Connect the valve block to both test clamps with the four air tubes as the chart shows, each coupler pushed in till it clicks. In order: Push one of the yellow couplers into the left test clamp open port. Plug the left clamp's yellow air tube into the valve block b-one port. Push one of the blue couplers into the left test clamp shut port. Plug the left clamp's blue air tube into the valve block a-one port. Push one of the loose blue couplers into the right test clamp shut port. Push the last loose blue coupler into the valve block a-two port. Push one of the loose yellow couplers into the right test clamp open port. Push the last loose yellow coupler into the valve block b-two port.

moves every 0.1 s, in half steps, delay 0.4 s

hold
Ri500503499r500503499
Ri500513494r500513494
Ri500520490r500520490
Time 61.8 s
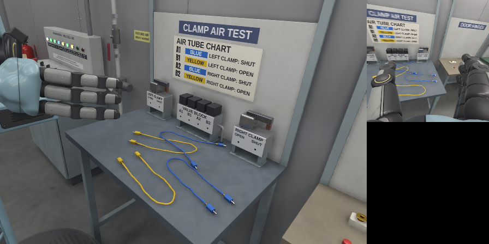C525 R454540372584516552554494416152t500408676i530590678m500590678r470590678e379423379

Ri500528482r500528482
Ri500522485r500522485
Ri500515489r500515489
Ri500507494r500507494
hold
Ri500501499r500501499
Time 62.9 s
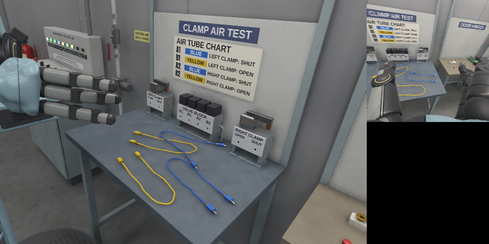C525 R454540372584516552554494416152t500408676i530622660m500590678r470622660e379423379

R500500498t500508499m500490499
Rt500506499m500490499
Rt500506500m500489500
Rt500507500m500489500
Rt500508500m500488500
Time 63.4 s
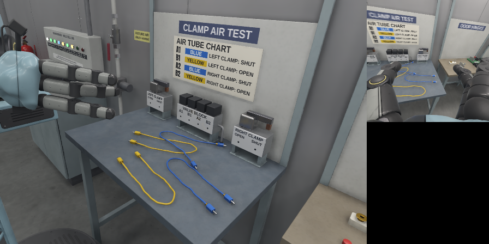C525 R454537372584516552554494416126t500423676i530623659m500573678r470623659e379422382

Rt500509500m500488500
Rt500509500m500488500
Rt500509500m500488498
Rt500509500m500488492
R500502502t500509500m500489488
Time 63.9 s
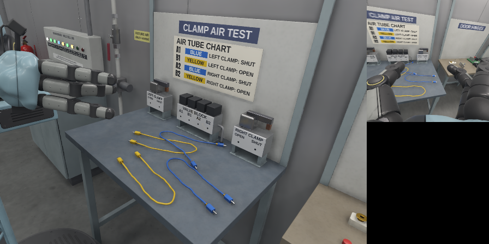C525 R454537372584516552554494416100t500432676i530623659m500556678r470623659e379422382

R500504504500498502500t500509500m500490485
R500504506t500509500m500490490
R500506508498496502500t500510496m500490494
R499508510498496502500t500511491m500497498
R499510512498494504500t500511486m500497499
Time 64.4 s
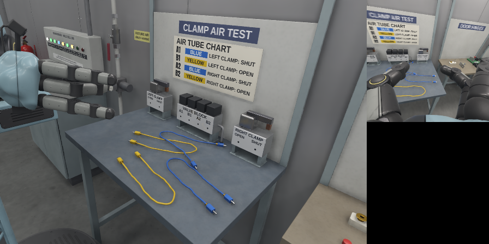C525 R454537372583516553554494416070t500444676i530623659m500537666r470623659e379422382

R499512516500494506500t500511485m500497500
R499512518498492506500t500510489
R499514520498492506500t500508494
R497518520498490506500t500507499
R497520524498490508500t500499504i500500499m500492497r500500499
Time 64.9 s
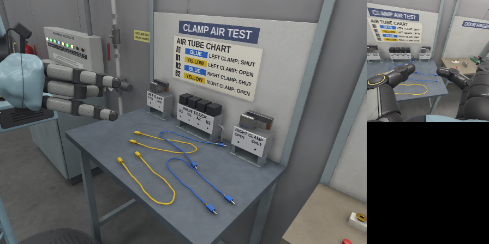C525 R454540375581519556558495419044t500461663i530623659m500529660r470623659e380422382

R497520524496488508500t500494502i500502498m500499500r500502498e516502507
R494522528496486508500t500497500m500501500
R492524528495486510500t500503498
R490526528493486510500t500505497i500503497m500497498r500503497
R490526529493484510500t500510495i500499500m500486493r500499500
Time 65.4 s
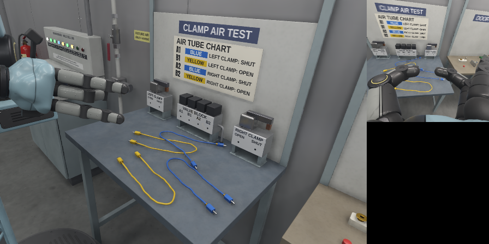C525 R453544381574525562565496424032t500467660i530620661m500523659r470620661e382422383

R490528531493484512500t500503500i500505496m500501501r500505496
R488528529493482512500i500503497r500503497e520500509
R486530531491482512500i500506494m500509504r500506494e521500511
R484532533491480512500i500505496r500505496e520502509
R482532531491480512500e518502509
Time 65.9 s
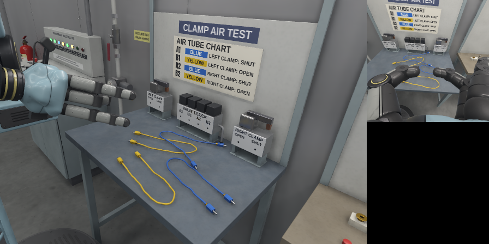C525 R450552389563534570575499433022t500472655i530618662m500518656r470618662e385423383

R480532529489478511500e518502509
R478532529487478511500e517500511
R476534529487478511500e519502511
R475536525487476511500e521502513
R475534525487474511500e521504513
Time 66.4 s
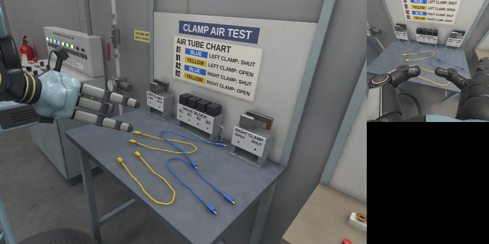C525 R446560397546545576585502447032t500471658i530623659m500526660r470623659e391424385

R475534523485474511500e521502515
R471534520485474511500e521502515
R471536516485474509500e521502515
R471536512483474509500e521502517
R471534510483472509500e523502519
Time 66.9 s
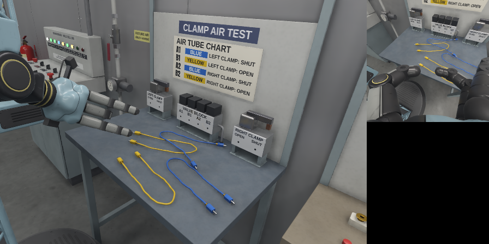C525 R439570404525557578594506466032t500471658i530623658m500526660r470623658e396424388

R471532508481470509500e523502521
R472532504482470507500e523502523
R474532501482468507500e523502523
R474532497482468505500e523504523
R478530495480468505500e521502525
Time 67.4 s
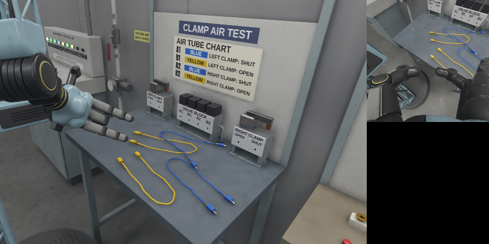C525 R431579407501568573599511488032t500471658i530623658m500526660r470623658e402425391

R480530491480468503500e520502527
R483528489480466503500e522504529
R487528485480466501500e522504531
R491526483480466501500
R495524484480464499500
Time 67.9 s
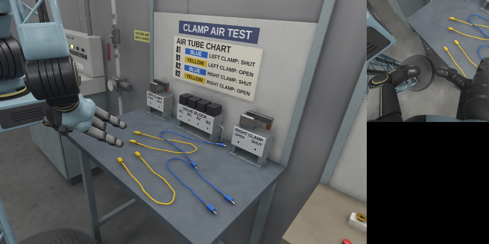C525 R424588406480579558598515514032t500471658i530623658m500526660r470623658e408426397

R499522482482464499500
R505522482482464497500
R509520482482462495500e518504541
R515518483482462495500
R519518483482462493500
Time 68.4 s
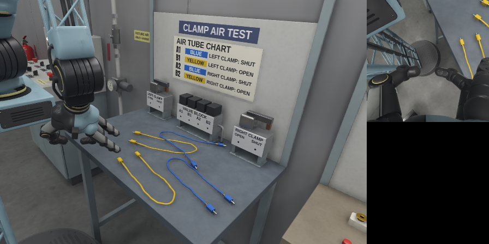C525 R422595401465586536590519540032t500471658i530623658m500526660r470623658e414427404

R523518483482462493500
R529516486484462491500
R535514488484460491500
R541512490487458489500
R548512493487456489500
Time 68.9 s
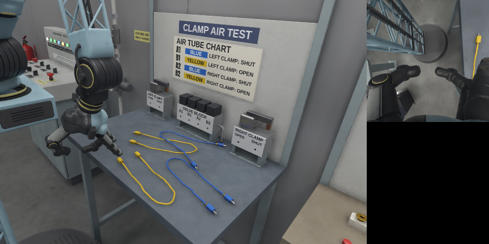C525 R425600395462592510573523564032t500471658i530623658m500526660r470623658e419429413

R556512495489456487500
R564512500489454485500
R572510502491450483500
R580510511491446483500
R587510519493444484500
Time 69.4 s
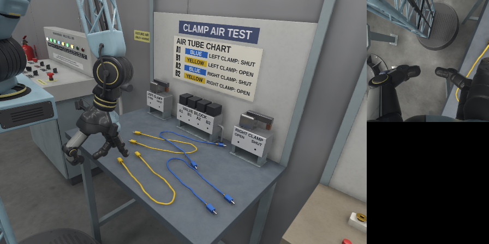C525 R437603392471595487547526584032t500471658i530623658m500526660r470623658e422430422

R590508529495442482500
R594506537497440482500
R595506549499438482500
R593506563501436484500
R586506575503436484500
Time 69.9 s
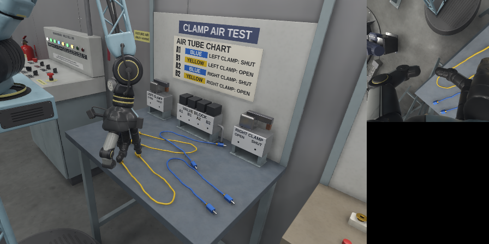C525 R459606395494596472507528596032t500471658i530623658m500526660r470623658e425432434

R577504585505436486500
R569504592505436488500
R558504599507436490500e499512550
R546504605506438492500e497512552
R534504612508436494500e495512554
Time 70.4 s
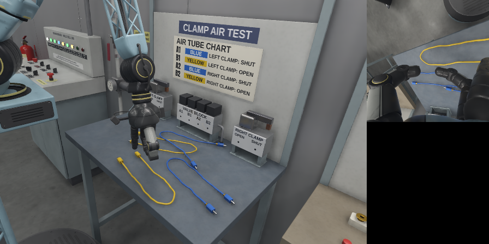C525 R482608412521595478458529586032t500471658i530623658m500526660r470623658e427435446

R524504614508438496500e493514554
R510506609508440498500e493514552
R500506606508442500500e493514548
R490506600510444503500e494514544
R483506595510444505500e494514540
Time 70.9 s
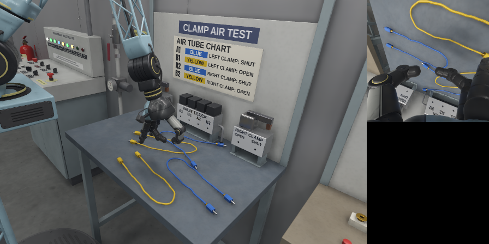C525 R494609440533594499420529552032t500471658i530623658m500526660r470623658e426438458

R475506587508446506500e494512538
R470504578506448506500e494512534
R466506570506450506500e496512532
R465506560506452508500e496514530
R461504552505454510500e498514528
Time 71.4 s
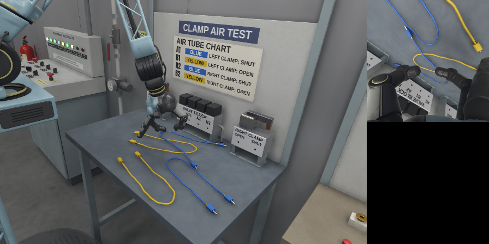C525 R491611466525595520403524508032t500471658i530623658m500526660r470623658e424442469

R459504546505456510500e499514524
R460502538505458510500e499514522
R460502528503460512500e501514522
R461500522503460512500e501512522
R463500518501462512500e501514520
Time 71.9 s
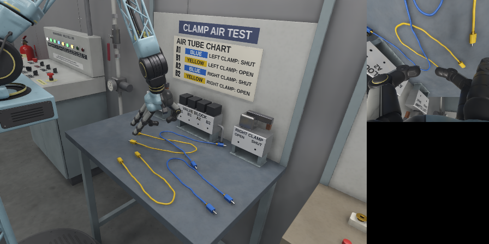C525 R481612482508595531407518468032t500471658i530623658m500526660r470623658e423445477

R463502512501464512500e501514518
R466500506501468512500e501512518
R468498502501470512500e501512516
R470496500501470512500e501510516
R470496498499472512500e501510516
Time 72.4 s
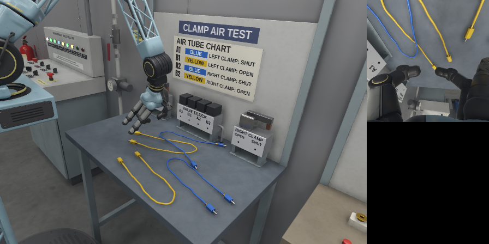C525 R470612488487594532423510438032t500471658i530623658m500526660r470623658e422448483

R472496496499474512500e501510514
R474496493499476510500e499510514
R476494491499478510500
R478494491499480510500
R482494491497482510500
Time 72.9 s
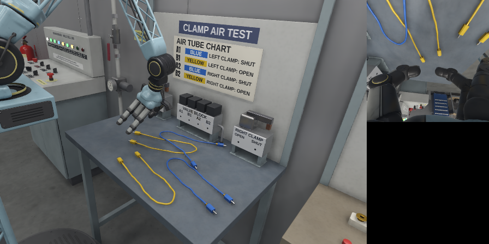C525 R462611488470592527440504420032t500471658i530623658m500526660r470623658e422450487

R484494491497484510500
R486494493498486508500e499508512
R486496493500488506500e499508512
R488496493500490506500e499508510
R490496493500490506500
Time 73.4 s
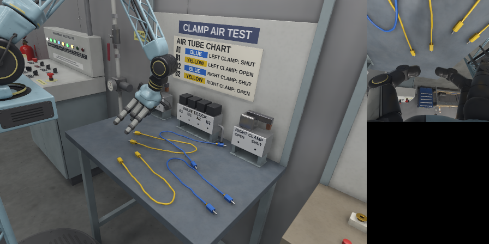C525 R456610485459589519455499411032t500471658i530623658m500526660r470623658e422452489

R492496494498492504500
R494498494498494504500
R496498496
R498498498500498502500
hold
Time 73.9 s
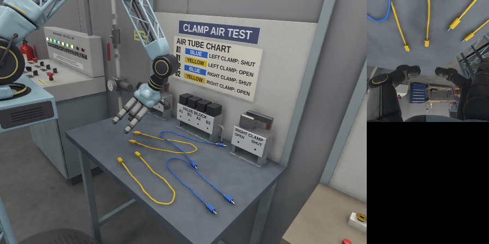C525 R453609483453587514464496407032t500471658i530623658m500526660r470623658e422453491

hold
hold
R498536504500500498500
R496570508500500496500
R493592512498500496500
R495584510498500496500
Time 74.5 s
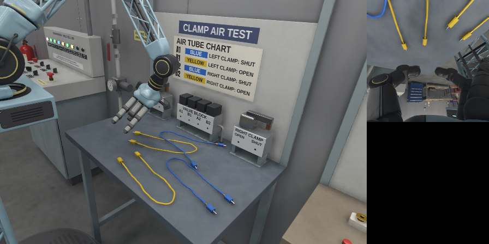C525 R452608483452587513466495406032t500471658i530623658m500526660r470623658e422454491

R494554506
R498520502
hold
R500498498500500498500
R500504500t500501500i500501499m500499500r500501499
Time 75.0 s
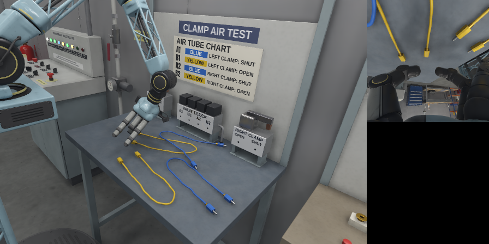C525 R451627485453588512466495406032t500471658i530623658m500526660r470623658e430466497

R496530500498500494500i500502498r500502498
R492556502497498488500
R490562501497498488500t500501500m500499500
R494552502
R498540498498500496500
